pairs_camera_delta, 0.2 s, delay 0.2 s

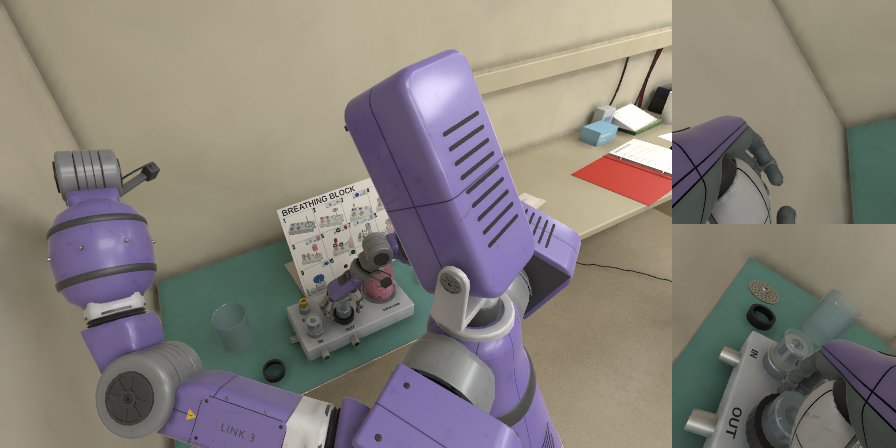R 23 247 1042, 9 78 62, -98 19 -10, 65, tips 15 6 125, 24 86 126, 6 87 125, -10 40 65. L -397 47 680, 7 79 61, 82 31 -48, 12, tips 17 -28 106, 17 -66 108, 6 -43 74, -10 -41 66. Base. Camera 910, -7 -79 -61

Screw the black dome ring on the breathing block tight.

R: position x=-1 y=-2 z=+1 rotation rx=-3.8 ry=-38.3 rz=-29.6 grip=+1 thumb thumb_x=+0 thumb_y=-1 thumb_z=+0 index index_x=+0 index_y=+0 index_z=+0 middle middle_x=+0 middle_y=+0 middle_z=+0 ring ring_x=+0 ring_y=+0 ring_z=+0 | L: position x=+0 y=+0 z=+0 rotation rx=+0.0 ry=+0.0 rz=+0.0 thumb thumb_x=+0 thumb_y=+1 thumb_z=+0 index index_x=+0 index_y=+1 index_z=+0 middle middle_x=+0 middle_y=+0 middle_z=+0 ring ring_x=+0 ring_y=+0 ring_z=-1 | base forward=+0 left=+0 turn_left=+0.0
